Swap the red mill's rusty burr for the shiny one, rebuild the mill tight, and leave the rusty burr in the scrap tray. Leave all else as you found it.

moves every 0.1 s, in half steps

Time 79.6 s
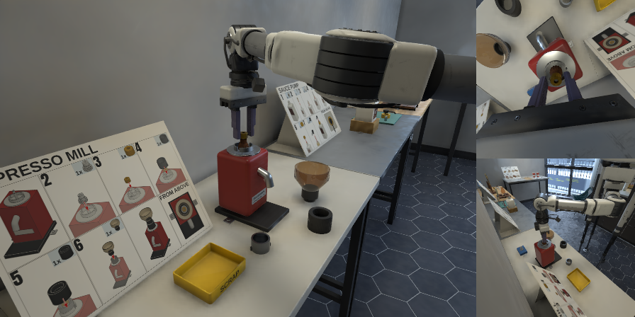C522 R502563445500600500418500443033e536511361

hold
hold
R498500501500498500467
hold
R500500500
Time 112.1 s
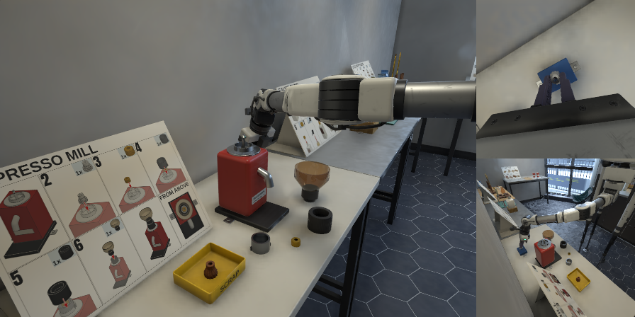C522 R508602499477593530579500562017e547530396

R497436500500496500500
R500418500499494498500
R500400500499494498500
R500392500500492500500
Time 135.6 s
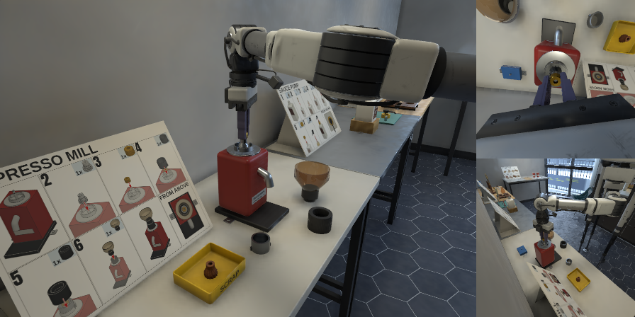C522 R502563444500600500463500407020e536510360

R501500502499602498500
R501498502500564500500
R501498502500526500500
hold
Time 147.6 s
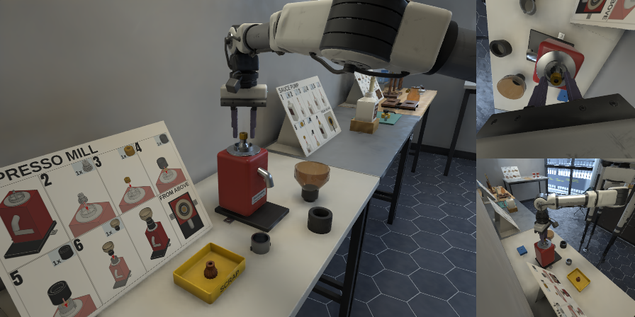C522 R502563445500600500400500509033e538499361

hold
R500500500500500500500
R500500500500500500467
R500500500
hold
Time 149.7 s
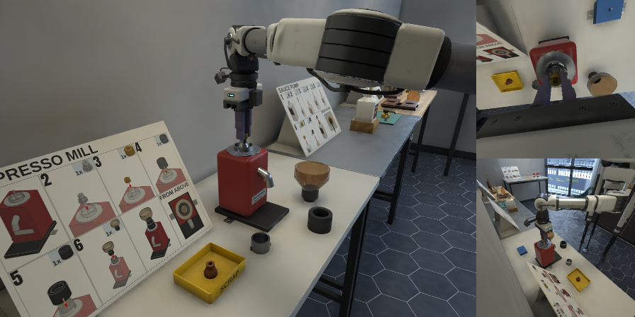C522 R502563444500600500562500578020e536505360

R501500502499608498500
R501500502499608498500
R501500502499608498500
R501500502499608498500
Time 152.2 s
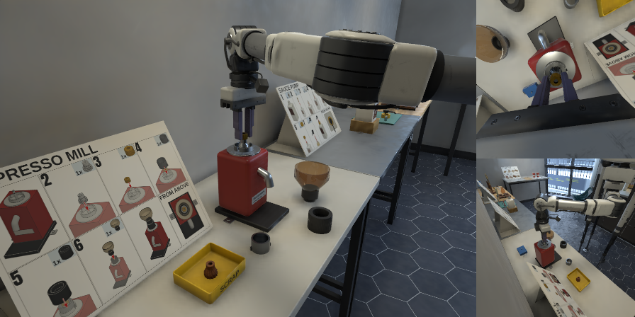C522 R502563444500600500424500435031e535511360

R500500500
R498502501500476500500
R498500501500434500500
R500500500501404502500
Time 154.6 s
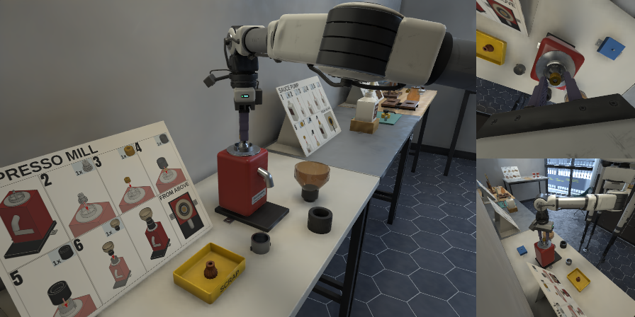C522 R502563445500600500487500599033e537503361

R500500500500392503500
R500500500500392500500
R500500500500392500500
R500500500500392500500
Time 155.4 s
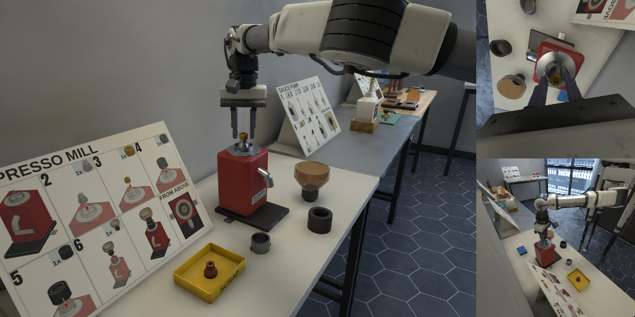C522 R502563445500600500400500508033e538500361

hold
R500500500500500500467
hold
hold
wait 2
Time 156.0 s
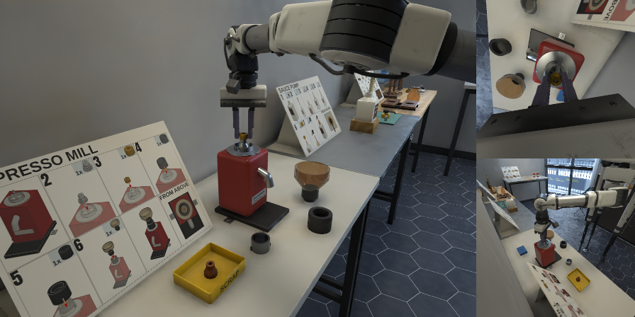C522 R502563445500600500400500507020e538500361

hold
R502500499500508500500
R502500499500544500500
R502500499500582500500
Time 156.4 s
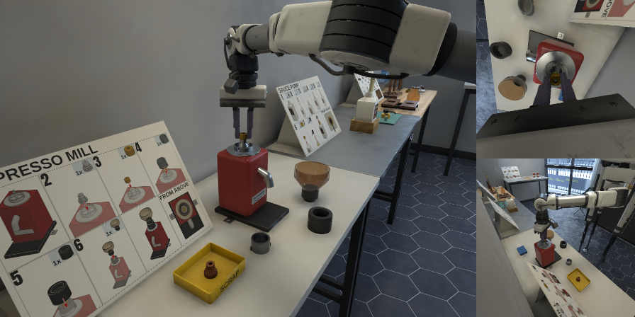C522 R502563445500600500402500520020e537500361

R502500499500602500500
R502500499499606498500
R502500499499608498500
R502500499499608498500
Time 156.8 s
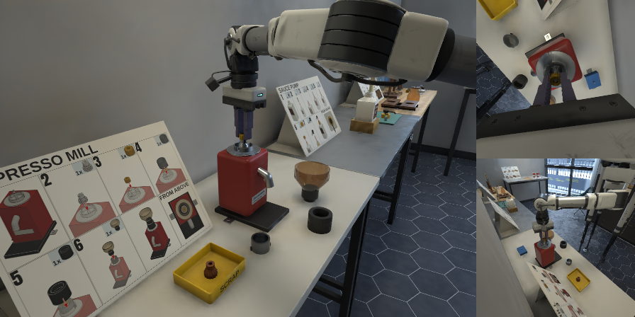C522 R502563445500600500434500575020e537502361

R500500500499606498500
R500500500499606498500
R500500500499606498500
R500500500499606498500
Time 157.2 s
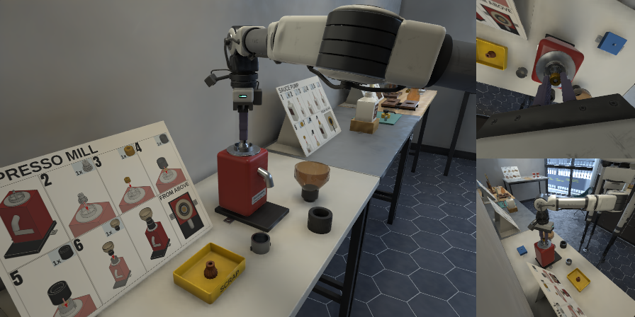C522 R502563444500600500515500599020e536505360

R501500502499606498500
R501500502500606500500
R501500502500606500500
R501500502500606500500
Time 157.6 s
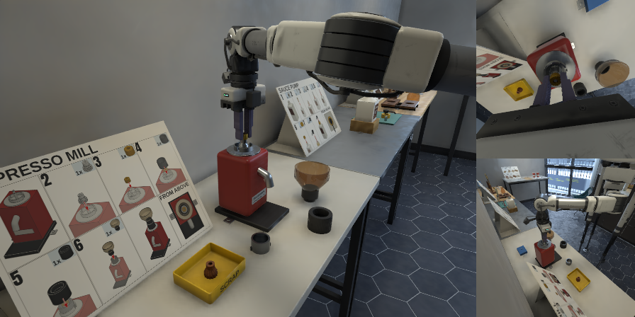C522 R502563444500600500580500560020e536507360

R501500502499606498500
R501500502499606498500
R501500502499606498500
R501500502500606500500
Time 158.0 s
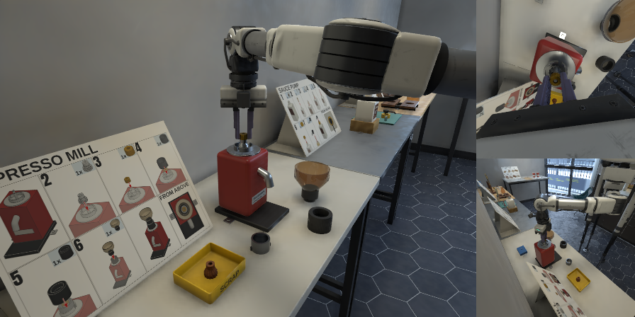C522 R502563444500600500599500487020e536508360

R501500502499606498500
R502500503499606498500
R502500503499606498500
R502498503499606498500
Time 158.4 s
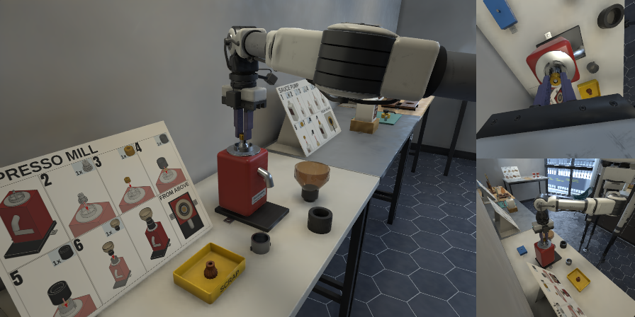C522 R501564444500600500563500422020e536509360

R503498500499608498500
R503498500500600497500
R503498500500566497500
hold
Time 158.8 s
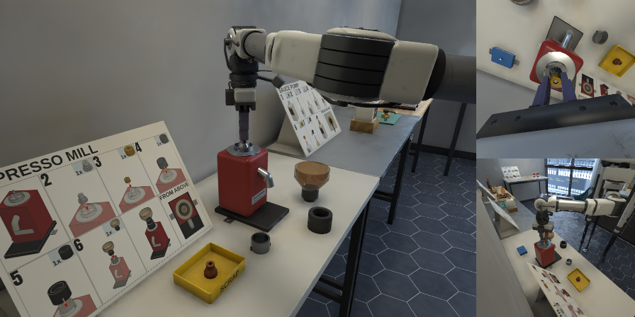C522 R502564444500600500506500400021e536510360

hold
hold
R501500502498502501540
R501500502498502501540
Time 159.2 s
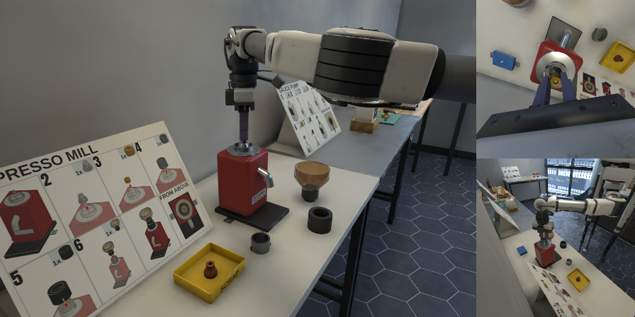C522 R502563444500600500501500400021e536510360

R500500500500502500540
R500500500500500500536
hold
hold
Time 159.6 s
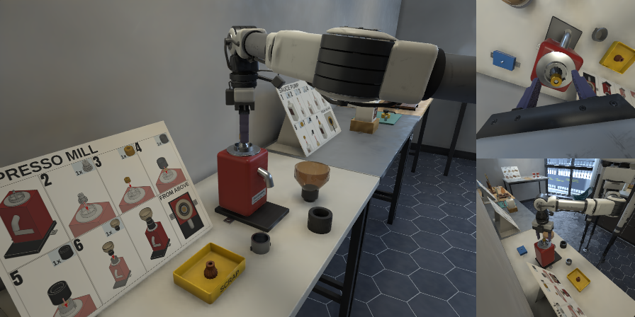C522 R502563444500600500500500400062e536510360

hold
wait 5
R500480500
R499460498501500502500
R501450484503496508500
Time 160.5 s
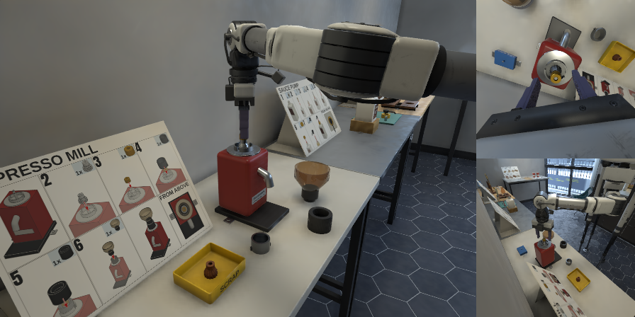C522 R502561444500600500500500400062e536508360

R505452465506492513500
R508468435509490516500
R511488411509490516500e506494383
R515500399509490516500e513502376
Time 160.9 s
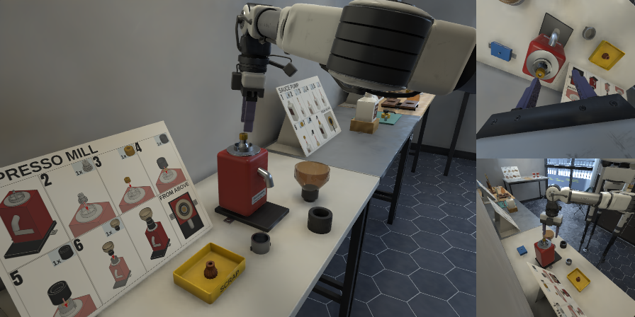C522 R503553432489599505507506400062e536504343

R516504398508490514500e521506377
R516516401506488513500e529508384
R515532406506488508500
R514558419503486500500
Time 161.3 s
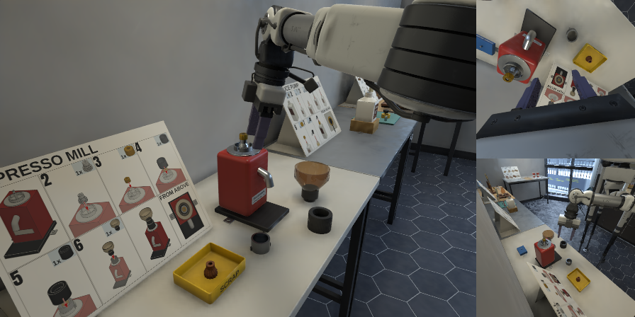C522 R506556411478597509514512402062e542506318

R512578438501486494500
R510594461498486487500
R509602479496488483500
R506606491495488482500
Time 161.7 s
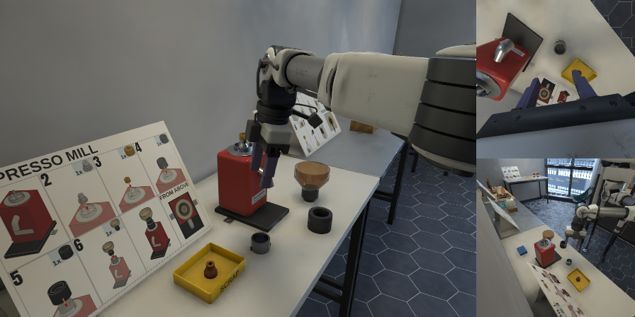C522 R508572402484598507523511403062e544515311

R505604497493488480500
R506600498492490481500
R505594497493492483500
R503576498496494491500e496544515
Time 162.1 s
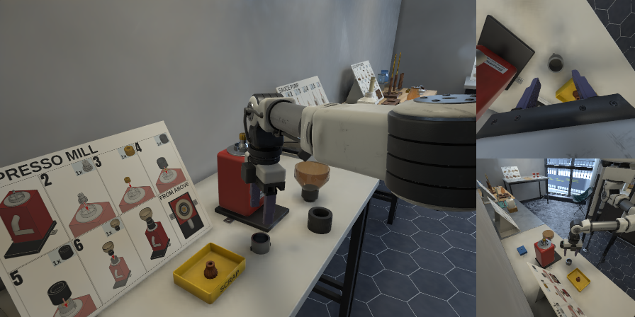C522 R510596401498600501532501405062e542525316

R502554499499496496500e498536511
R500534500
R500522500500500500500
R500510500
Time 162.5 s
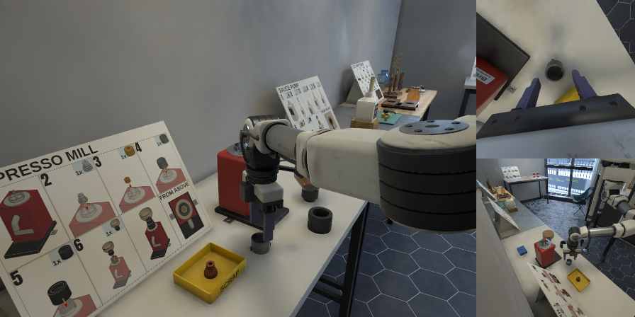C522 R510605401500600500534500406062e542531317

hold
hold
hold
hold
R497514502
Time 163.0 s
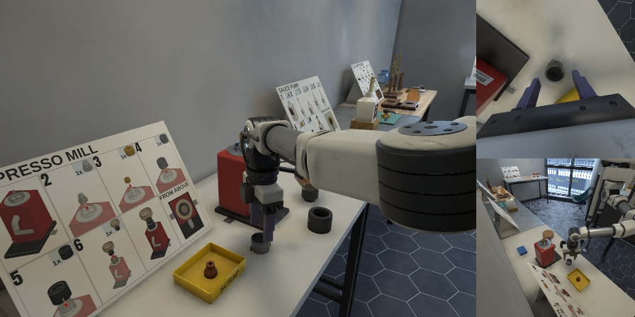C522 R510605401500600500534500406062e542531317

R495528503
R498534504
R500532500
R500524500
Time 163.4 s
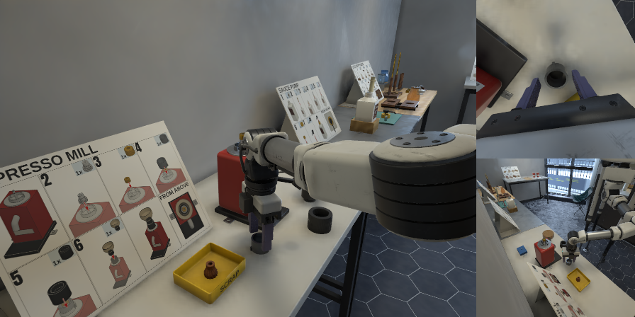C522 R509612401500600500534500406062e541534319

R500516500
R500508500
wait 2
R500500500500500500494
hold
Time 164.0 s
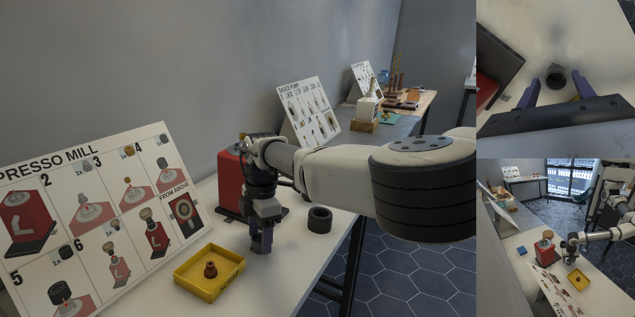C522 R509614401500600500534500406062e541535319

hold
hold
R500500500500500500494
hold
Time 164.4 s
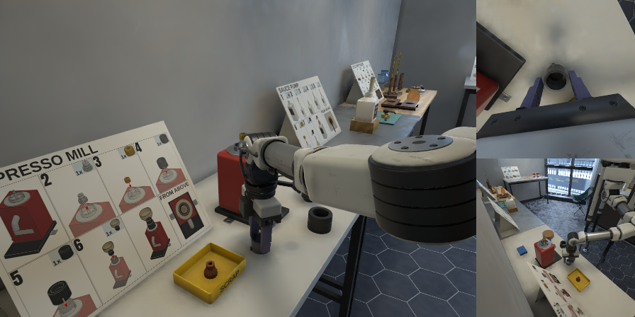C522 R509614401500600500534500406050e541535319

R500500500500500500494
hold
R501500502500500500494
hold
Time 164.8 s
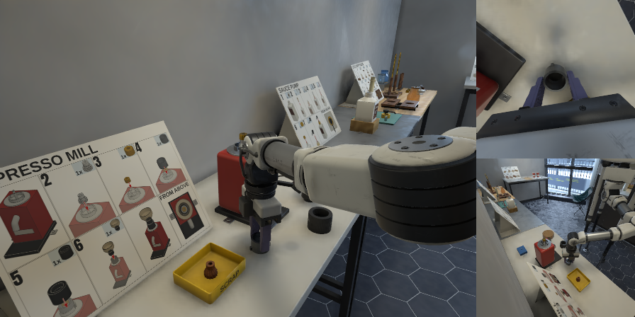C522 R509614401500600500534500406044e541535319

R500500500500500500494
hold
hold
R500478500
R500452500500498500500
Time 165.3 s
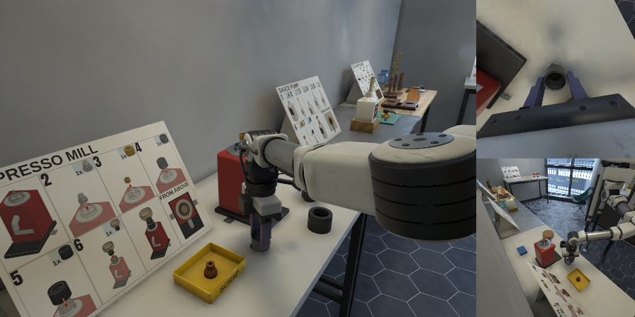C522 R509611401500600500534500406043e541534319

R500422500500492500500
R500400500500486500500
R500388500500482500500e500452493
R500386500500482500500
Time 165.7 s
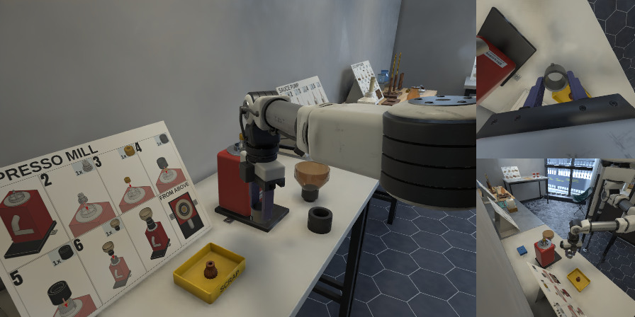C522 R509590401500600500544500410043e541525317

R500386500500482500500
R498386504500480500500
R496388512500478500500
R494390526499478498500
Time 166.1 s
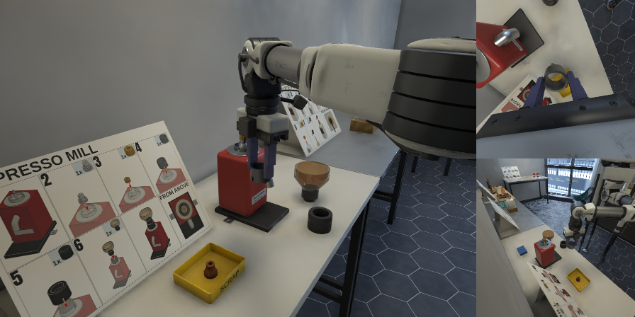C522 R509566403500600500557500418043e541513317

R492400547499476498500
R488414567500476500500
R483442588500476503500
R479464603500478503500
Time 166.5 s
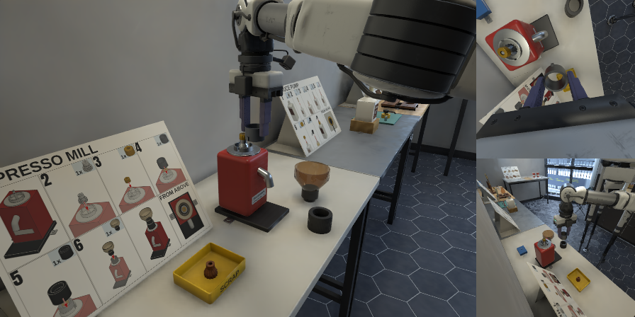C522 R507551416500600500569500427043e538503331

R478486611500480500500
R481498611501482502500
R483518600501482502500
R484534585501486502500
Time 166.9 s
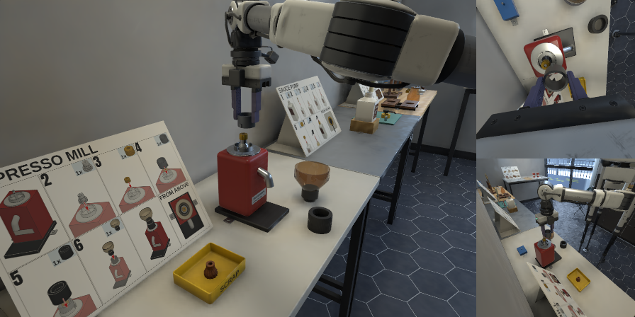C522 R503550438501600500578499438043e536502355

R489550550501492502500
R494556519
R497546500
R499528498
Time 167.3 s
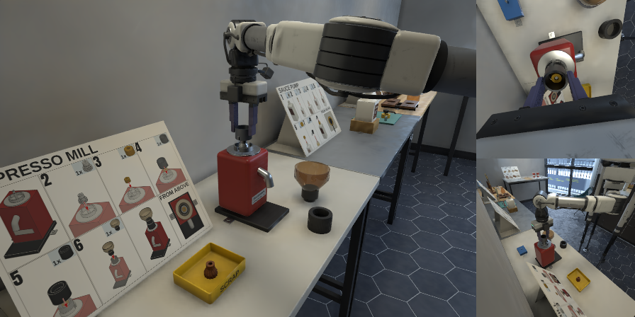C522 R501561445500600500581500441043e536507361

hold
R500504500
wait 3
R500502497
R499508496
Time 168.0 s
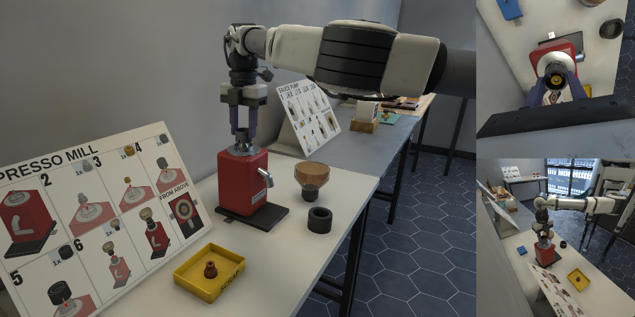C522 R502562445500600500580500441043e536508361

R498512497
R499512498
R500512500
R500510500
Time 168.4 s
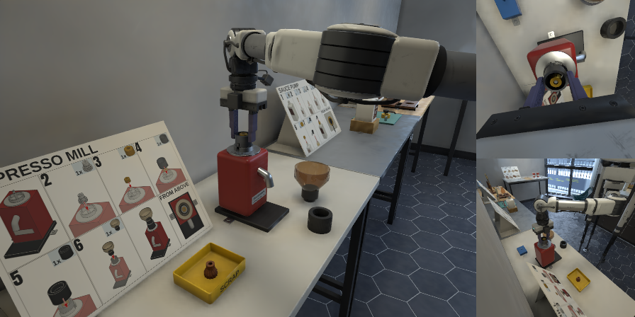C522 R501565444500600500580500441043e536509360

R500508500
hold
hold
hold
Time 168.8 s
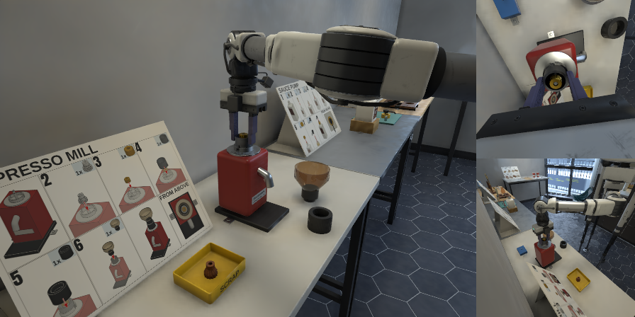C522 R501566444500600500580500441043e536510360

hold
R500504500
R500508500
R500510500
R500508500
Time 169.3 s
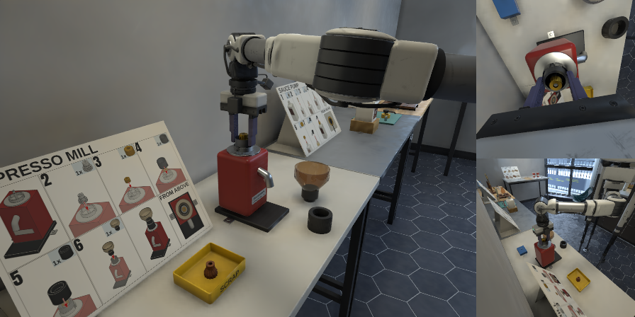C522 R501567444500600500580500441043e535511360

hold
R500504500
hold
hold
R500502500500500500532
R500500500
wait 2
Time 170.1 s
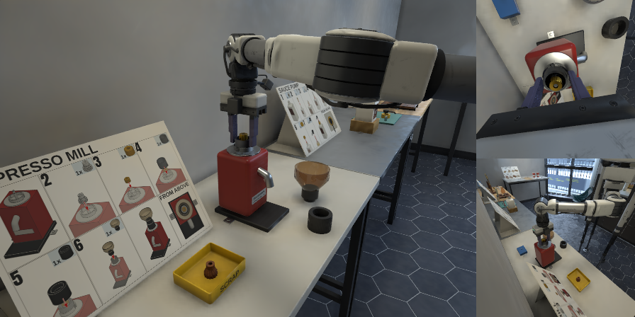C522 R501567444500600500580500441056e535511360

hold
hold
hold
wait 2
R500476500
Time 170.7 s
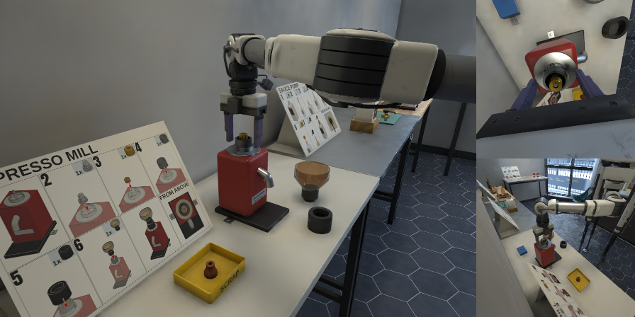C522 R501567444500600500580500441075e535511360

R500454500500498500500
R504436499502492503500
R511436495503484505500
R536452485507474507500
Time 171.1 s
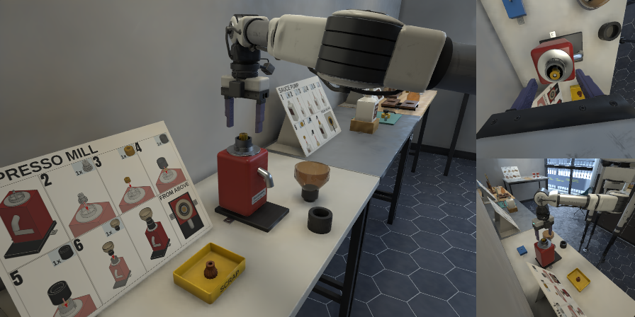C522 R502556444498600502584502445075e536505359

R564476472510468507500
R581492462513466508500
R588498458513464508500e507492417
R592502457512464506500
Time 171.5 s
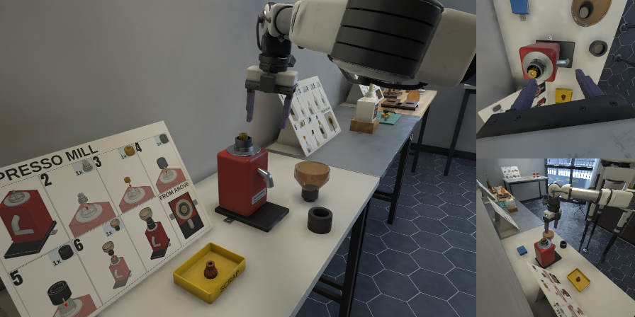C522 R515552438492599508593511465075e537501342

R590504458512464504500
R584510463512464504500
R578516465513464501500
R569526469510464498500
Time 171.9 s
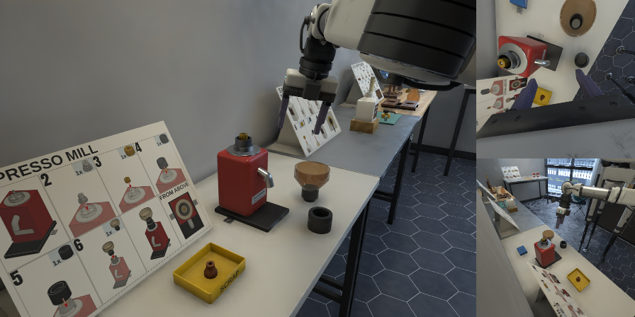C522 R535554429484598514598517495075e540499330

R559534473508462494500
R548542478504462492500
R538548481503462490500
R528556485500464490500
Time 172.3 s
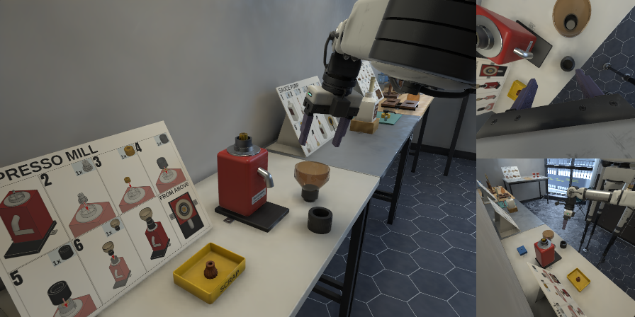C522 R546562424485598514597512523075e541500326

R522562489499464488500
R514568495496464488500
R507570495495464486500
R502572496492466486500
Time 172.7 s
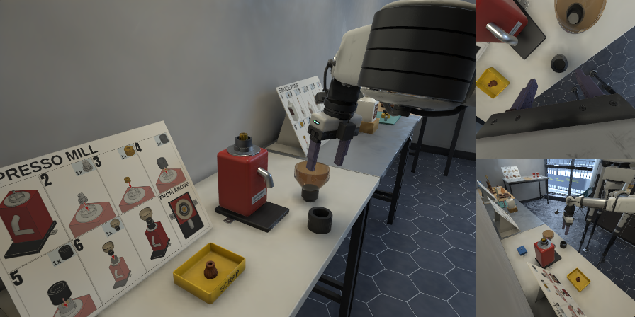C522 R549576422491599509588504548075e539506328

R502572496494466487500
R503572498492466489500
R503570498493468490500
R502564499495476493500
